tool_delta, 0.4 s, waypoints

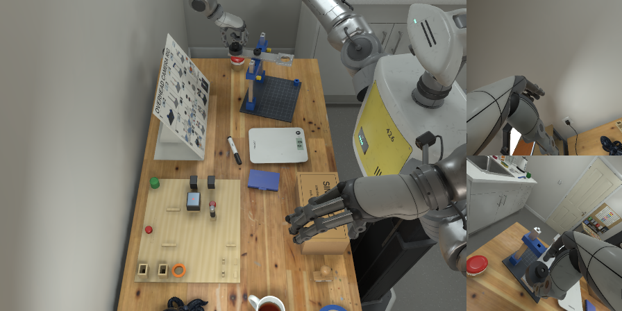R 5 978 1256, 5 100 -2, 100 -5 0, 32, tips 13 18 134, 16 84 135, 7 47 80, -11 44 71. L 144 570 280, -48 87 -11, 86 49 15, 104, tips 9 10 133, 25 -112 135, 6 -113 135, -11 -113 131. Base. Camera 1229, 0 81 59, 100 0 0

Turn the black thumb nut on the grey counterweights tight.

R501500500500500500495t500504500i501495500m500500500r500500499 L499500500
